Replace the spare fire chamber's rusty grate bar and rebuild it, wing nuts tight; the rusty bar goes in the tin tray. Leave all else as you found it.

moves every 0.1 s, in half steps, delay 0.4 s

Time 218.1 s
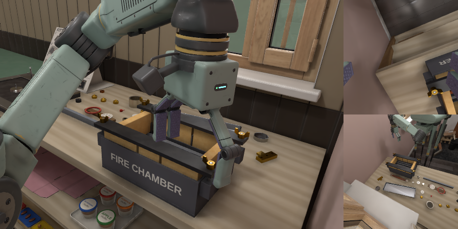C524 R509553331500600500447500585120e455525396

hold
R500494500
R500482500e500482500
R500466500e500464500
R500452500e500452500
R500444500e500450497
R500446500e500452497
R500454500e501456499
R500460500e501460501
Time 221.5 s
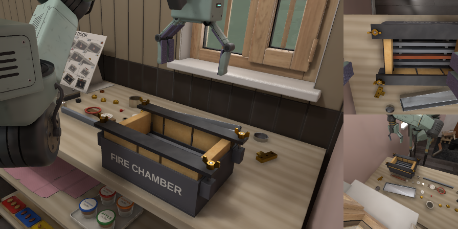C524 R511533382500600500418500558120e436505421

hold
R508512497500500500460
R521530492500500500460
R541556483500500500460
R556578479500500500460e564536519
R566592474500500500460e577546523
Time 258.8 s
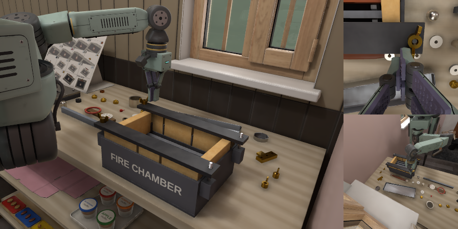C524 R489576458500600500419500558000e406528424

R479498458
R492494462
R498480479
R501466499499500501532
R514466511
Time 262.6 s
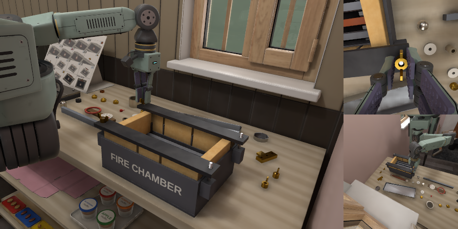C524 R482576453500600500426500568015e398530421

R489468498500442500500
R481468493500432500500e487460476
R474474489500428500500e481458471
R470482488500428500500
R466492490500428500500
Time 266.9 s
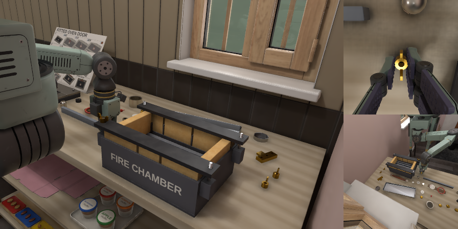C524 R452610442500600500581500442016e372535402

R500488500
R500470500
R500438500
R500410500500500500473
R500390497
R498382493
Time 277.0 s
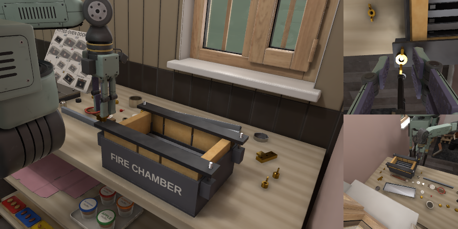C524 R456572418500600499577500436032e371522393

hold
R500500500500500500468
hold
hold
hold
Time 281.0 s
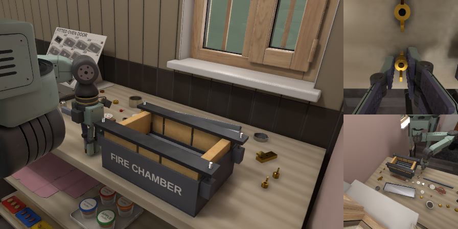C524 R442610429500600500581500442017e362546389

R500484500
R500462500
R500426500
R500396500
R500374500
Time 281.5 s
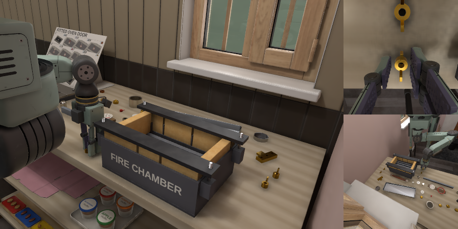C524 R442610429500600500581500442027e362546389

R501374499500504500535
R512392490500522500500
R529414478499544501500
R553448462499562501500
R573472448497570500500
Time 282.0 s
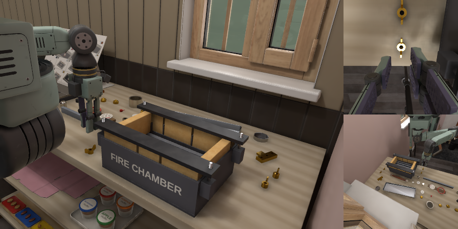C524 R442587429500600500581500442027e363535387

R583486438499574499500
R583490438500574500500
R584492437500574500500
R587492437499574499500
R584492437499574499500
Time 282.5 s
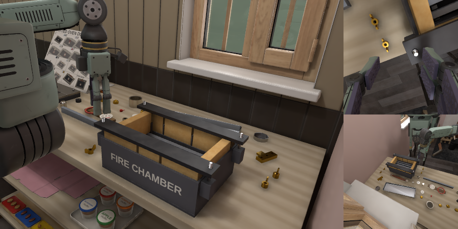C524 R454571420499600500547500412062e369528394

R586492435499574499500
R582496440499570499500
R575502444499566499500
R555508459500550500500
R535510475500532500500
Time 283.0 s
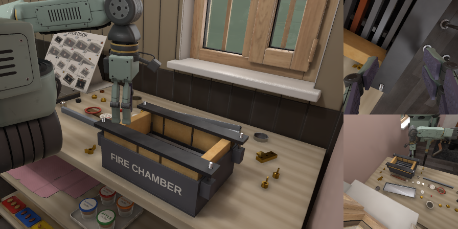C524 R476568404499600501484501401062e386526412

R517508488
R504504496499504499500
R500500500
hold
R500502500
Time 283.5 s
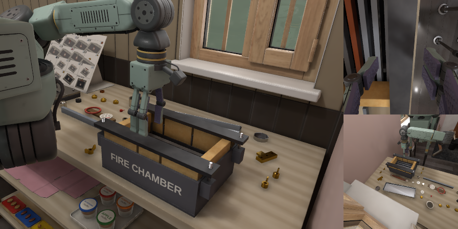C524 R490569393499600501442500418062e407525424

R500510500
R500520500
R501534501
R503546500
R500544500
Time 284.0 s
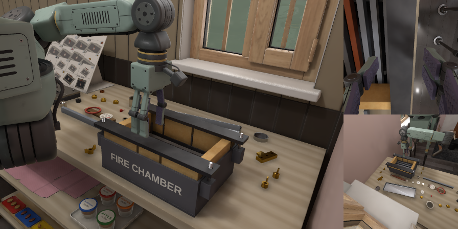C524 R491570393500600501442500418062e408526424

R500530500
R500514500499500499500
hold
hold
R500498500500500500460
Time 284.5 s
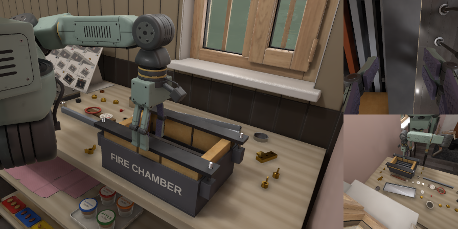C524 R491579393500600501442500418062e408529425

R500498500500500500460
R500500500500500500460
R500500500500500500460
R500500500500500500460
R500500500500500500490
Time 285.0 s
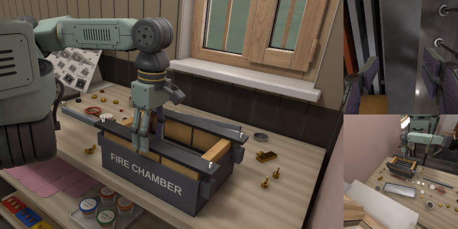C524 R491580393500600500442500418059e407531426

R501500501500500500490
R501500501500500500490
hold
hold
hold
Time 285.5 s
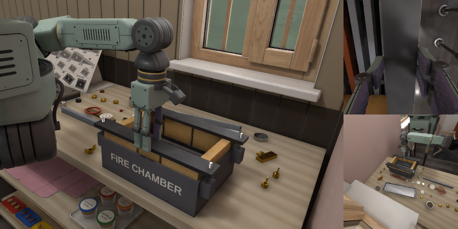C524 R491580393500600500442500418044e407531426

hold
R500490500
R500478500
R500466500
R500458500
R500444500
R496436504
R482434516
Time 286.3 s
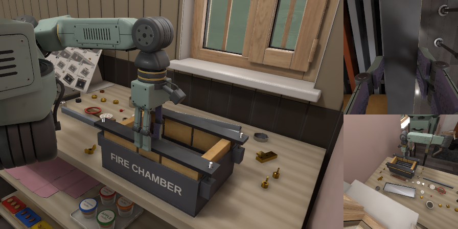C524 R491579393500600500442500418044e407530425

R463444531e454484473
R438464554e417488454
R420488570e395492437
R409504579501498501500e392504428
R403508585e399504421
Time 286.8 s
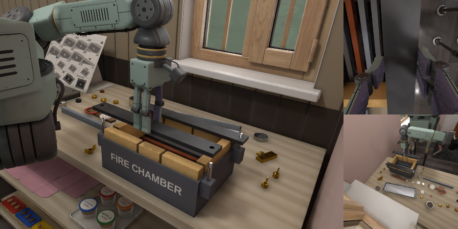C524 R490567394500600500442500419044e406526424

R405508583e413496418
R403508585e427492420
R403508585e438488423
R403508585e454500441
R403508585e465502450
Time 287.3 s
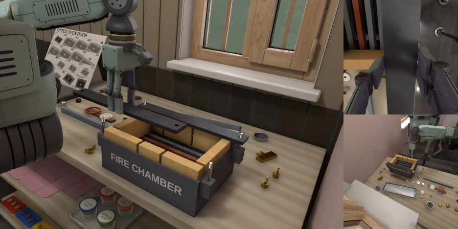C524 R470565412501600500442500419044e382526408

R403508585e475494457
R402508586e482494467
R405508586e485508481
R410514580e490522496
R415524579e493526502
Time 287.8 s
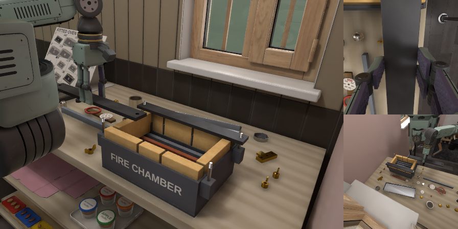C524 R445568433501600500442500419044e367527391

R419538575e495530506
R420552573501500501500e498536511
R433562563e498536511
R450568547e497536509
R474584528e497542509
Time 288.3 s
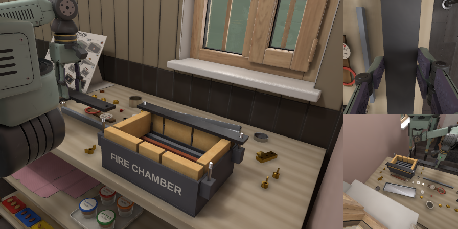C524 R421574454501600500442500419044e363531387

R493598510e496548504
R504594501e496546502
R504578498e497538500
R504546498
R501524499
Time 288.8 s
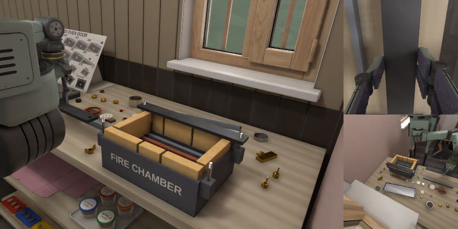C524 R405592468500600500442500419044e362541389

R503506500
hold
hold
R500492500
hold
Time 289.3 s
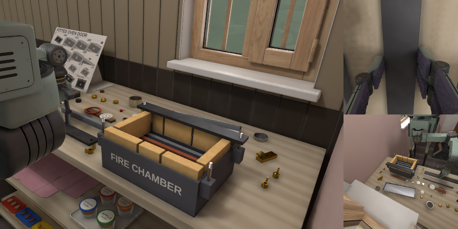C524 R405611468500600500442500419044e361550388

hold
hold
R500500500500500500511
hold
hold
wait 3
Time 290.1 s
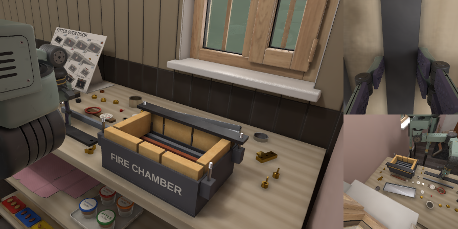C524 R405611468500600500442500419045e361551389

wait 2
R500484500
R501462499
R500426500
R504402498500500500507
R521402492
R545420485
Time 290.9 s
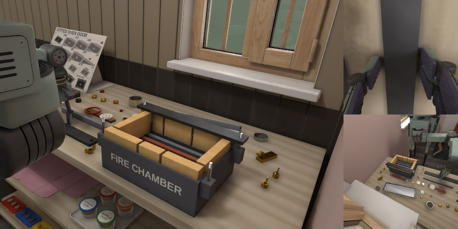C524 R405610468500600500442500419055e361550389

R578444472
R606460463
R623468457
R623468457
R627468455
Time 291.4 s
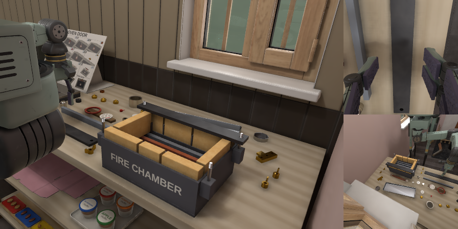C524 R409589466500600500442500419062e363539389

R627468455
R626470454
R623470457
R625472455
R626474457
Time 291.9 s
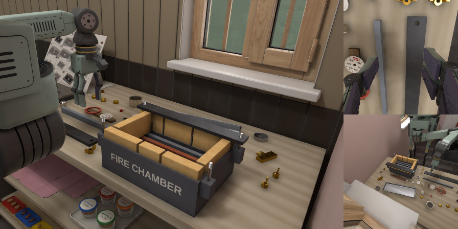C524 R439580456500600500442500419062e371532398

R627478455
R629482454
R627484455
R627484455e609500551
R623488457e610510546
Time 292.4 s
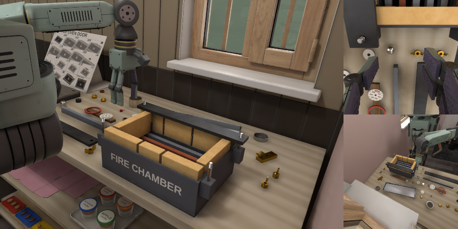C524 R471573445499600500442500419062e388523412

R608498461
R581504472
R553508481
R527508492
R507504498
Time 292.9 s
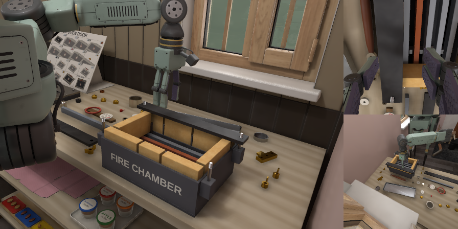C524 R504569433499600500442500419062e415520424

hold
hold
R499510501500498500500
R500520500
R500538500
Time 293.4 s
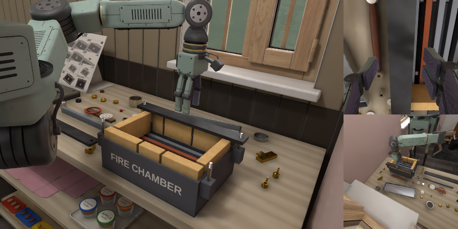C524 R516570429500600500442500419062e427519427

R500546500
R497544500
R500528500
R500514500
hold
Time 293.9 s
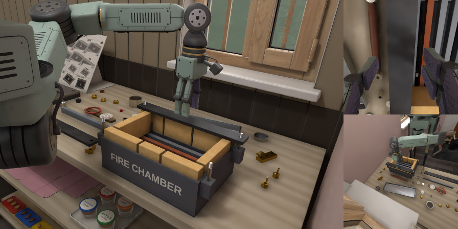C524 R516573429500600500443500418062e426521427

hold
R500498500500500500460
R500498500500500500460
R500500500500500500460
R500500500500500500460
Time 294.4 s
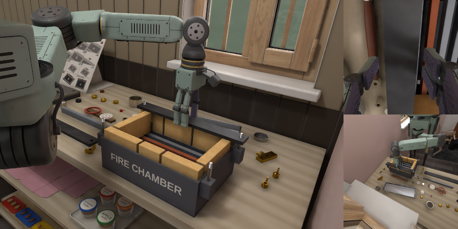C524 R516580429500600500443500418062e426524429

R500500500500500500460
R500500500500500500490
R500500500500500500490
R500500500500500500490
hold
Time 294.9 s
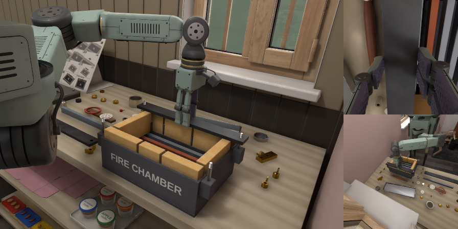C524 R516580429500600500443500418044e426524429

hold
hold
hold
R500488500
R500476500
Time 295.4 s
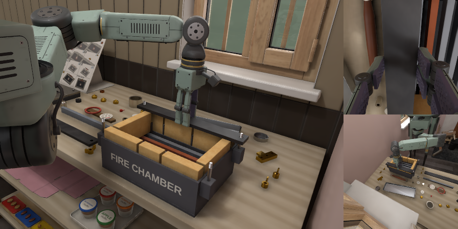C524 R516580429500600500443500418044e426524429

R500462500
R500454500
R497436500
R492428503
R465432511
R437450520
R405476534
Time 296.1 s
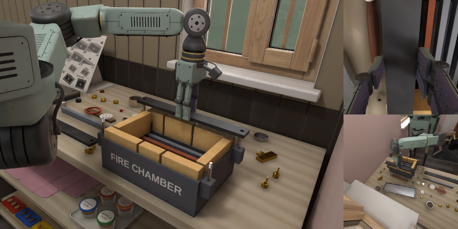C524 R516574429500600500442500418044e426522428

R384502542
R375516545
R370518545
R370516545
R368518546
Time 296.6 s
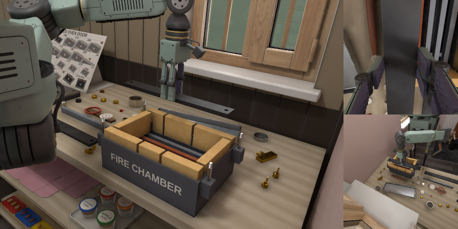C524 R501563434500600500442500418044e416518424

R373516545
R374516543e422502434
R373516545e429492430
R373514545e440502438
R371518546e445522445
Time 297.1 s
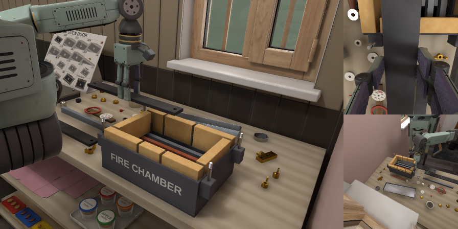C524 R468570446500600500442500419044e389527414

R375520545e455528455
R374522543e462528459
R375526545e468528464
R385532540e475526471
R405538534e482526481
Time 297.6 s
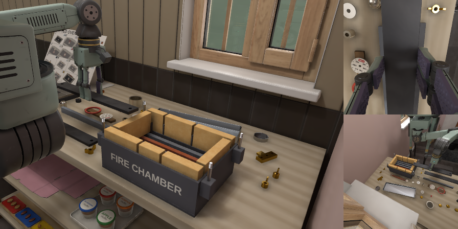C524 R436576457500600500442500419044e371531398

R438564522e485538486
R469588512e490542493
R494596503500500500500
R501582501
R504554498
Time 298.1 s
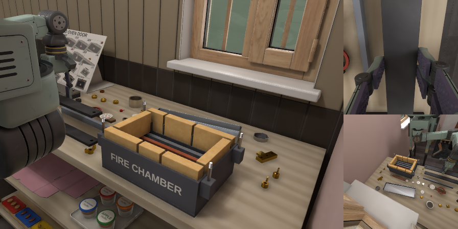C524 R407586467500600500442500418044e363539390

R503532500
R501508499
hold
hold
R500502500500500500511
